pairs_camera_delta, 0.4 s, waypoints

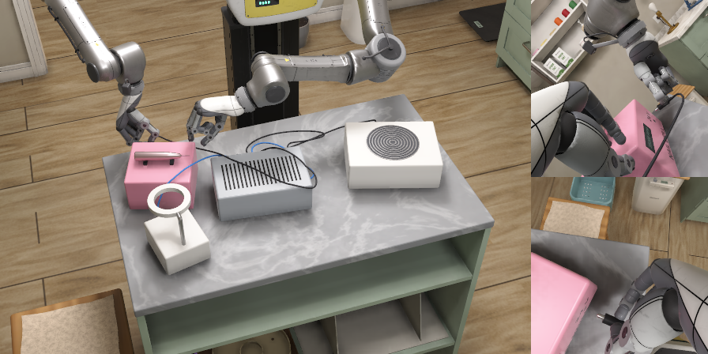R -302 -89 1965, 62 71 33, -76 46 46, 0, tips 18 40 122, 20 61 123, 7 49 67, -11 47 60. L -168 -97 1876, -40 80 44, 91 28 32, 7, tips 16 -34 135, 17 -67 136, 7 -47 80, -11 -43 71. Base. Camera 1338, -3 -72 -69

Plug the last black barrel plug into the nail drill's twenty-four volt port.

R: position x=+0 y=+10 z=+10 rotation rx=-0.1 ry=-0.1 rz=+0.3 thumb thumb_x=+2 thumb_y=+16 thumb_z=-7 index index_x=+2 index_y=-15 index_z=-8 middle middle_x=+0 middle_y=+0 middle_z=+0 ring ring_x=+0 ring_y=+0 ring_z=+0 | L: position x=-7 y=+6 z=+3 rotation rx=-0.4 ry=-0.3 rz=-0.1 thumb thumb_x=+0 thumb_y=+0 thumb_z=+0 index index_x=+0 index_y=+0 index_z=+0 middle middle_x=+0 middle_y=+0 middle_z=+0 ring ring_x=+0 ring_y=-1 ring_z=+0 | base forward=+0 left=+0 turn_left=+0.0
